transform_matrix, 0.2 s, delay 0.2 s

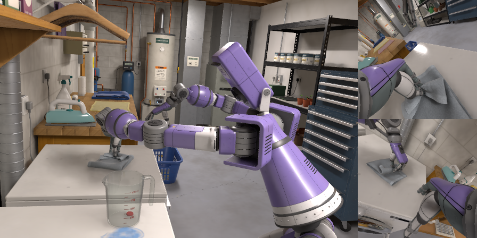R 630 -40 143, 0 0 -100, 84 54 0, 96, tips 15 -12 123, 21 103 125, 3 107 125, -13 107 122. L 695 192 43, 0 0 -100, -44 90 0, 2, tips 15 -33 125, 21 -51 126, 3 -49 126, -13 -48 121. Camera -287 1170 529, 54 -82 -21, -83 -56 7
right matrix: -0.540 0.842 0.002 0.630 0.842 0.540 -0.002 -0.040 -0.002 0.000 -1.000 0.143; gripper: 0.096; thumb: 0.015 -0.012 0.123; index: 0.021 0.103 0.125; middle: 0.003 0.107 0.125; ring: -0.013 0.107 0.122
left matrix: -0.898 -0.440 0.003 0.695 -0.440 0.898 0.001 0.192 -0.003 -0.001 -1.000 0.043; gripper: 0.002; thumb: 0.015 -0.033 0.125; index: 0.021 -0.051 0.126; middle: 0.003 -0.049 0.126; ring: -0.013 -0.048 0.121

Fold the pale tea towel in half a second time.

right matrix: -0.540 0.842 0.002 0.630 0.842 0.540 -0.002 -0.040 -0.002 0.001 -1.000 0.143; index: 0.021 0.106 0.124; middle: 0.004 0.107 0.125; ring: -0.013 0.106 0.122
left matrix: -0.908 -0.419 0.004 0.698 -0.419 0.908 0.000 0.181 -0.003 -0.002 -1.000 0.047; gripper: 0.000; thumb: 0.020 -0.077 0.103; index: 0.018 -0.026 0.113; middle: 0.005 -0.037 0.119; ring: -0.013 -0.048 0.122
